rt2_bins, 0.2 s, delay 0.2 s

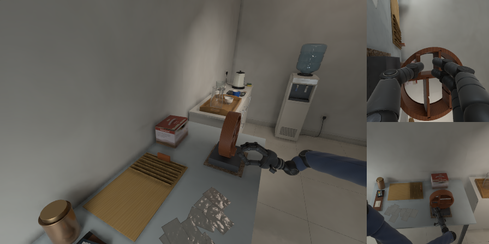R 278 -883 132, 96 -5 27, -27 0 96, 18, tips 0 -21 176, 15 20 178, -15 19 178. Base. Camera 509 -146 657, 11 -89 -45, -99 -12 0

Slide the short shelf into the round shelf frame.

0 138 124 128 128 127 128 225 128 128 128 128 128 128 128 128 128 128 128 128
